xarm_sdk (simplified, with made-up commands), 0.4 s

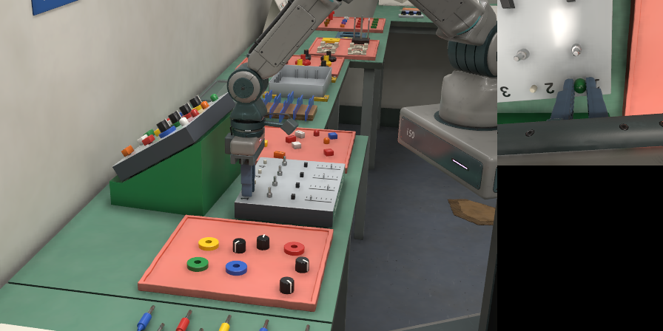R 575 -6 835, 0 0 -100, 50 86 0, 14. Base. Camera 978 1272 1420, -28 -89 -37, -95 30 0
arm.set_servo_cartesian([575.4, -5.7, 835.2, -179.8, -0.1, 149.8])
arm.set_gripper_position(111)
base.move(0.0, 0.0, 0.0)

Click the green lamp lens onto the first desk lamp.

arm.set_servo_cartesian([575.2, -5.6, 832.6, -179.8, -0.1, 149.8])
arm.set_gripper_position(0)
base.move(-0.2, 0.0, 0.0)
